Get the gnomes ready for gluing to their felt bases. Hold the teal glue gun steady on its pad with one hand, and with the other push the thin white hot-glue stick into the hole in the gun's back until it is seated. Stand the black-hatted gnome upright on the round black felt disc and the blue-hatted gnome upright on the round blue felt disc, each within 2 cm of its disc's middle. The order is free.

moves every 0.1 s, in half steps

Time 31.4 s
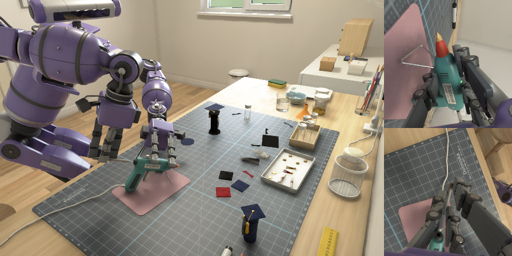C527 R440592399464593493465494594006e379519411 L475611414514520403542410487029e450580554

R510504504
R510504504
R510504504
R510506504
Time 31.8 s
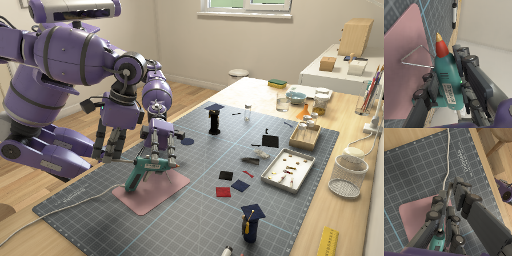C527 R442593400464593493466494594006e382520411 L475611414514520403542410487029e450580554

R510504504
R509504505 L497500500
R510504504
R512504505 L494498497
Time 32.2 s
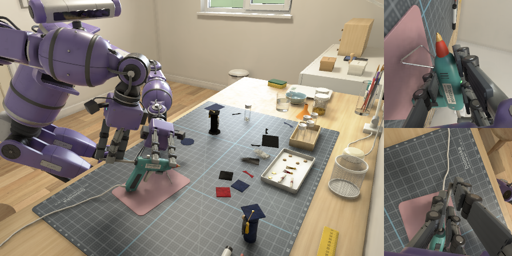C527 R444594401464593493466494594006e384520410 L475611414515520403543410488029e450581554

R513506507 L493498496
R514506505
R514506505
R514508505
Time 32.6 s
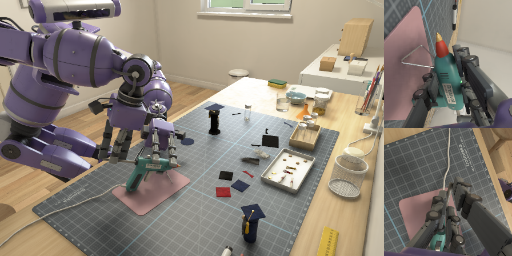C527 R446595401463593493466494594006e386521410 L476611414515520403543411488029e450580554

R515508508
R515506508
R516506506
R514508505
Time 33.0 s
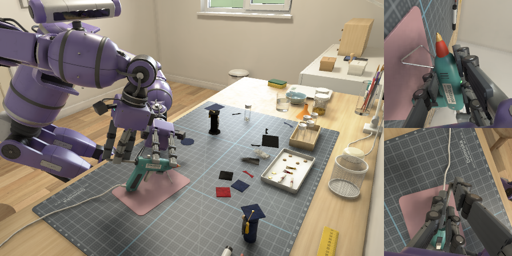C527 R448596402463593493466494594006e388521410 L476611414515520403543411488029e450580554

R513506507
hold
R506504503
hold
hold
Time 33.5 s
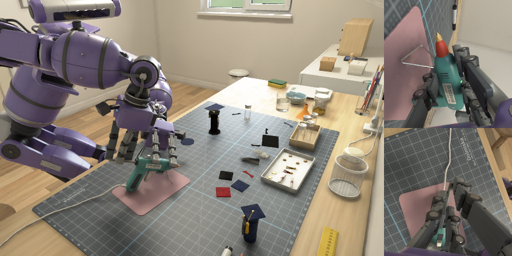C527 R449596403464593493466494594006e389522410 L476611414515520403543410488029e450580554

R504502501501500499514
hold
L490498496500502500500
hold
